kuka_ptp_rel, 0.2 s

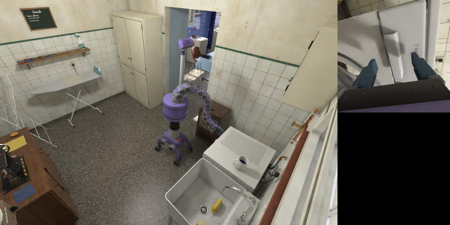R joints -54 35 16 19 26 -24 98, 655 169 759, 96 -10 -26, 26 -2 96, 79. Torso joints 189. Base. Camera 1038 -1360 2241, -50 59 -63, 76 65 1

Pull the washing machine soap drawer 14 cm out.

PTP_REL {A1 3.02, A2 0.51, A3 -1.56, A4 -0.78, A5 0.04, A6 0.26, A7 -0.41}
GRIP(74.0)
SET_torso({t1 3.7})
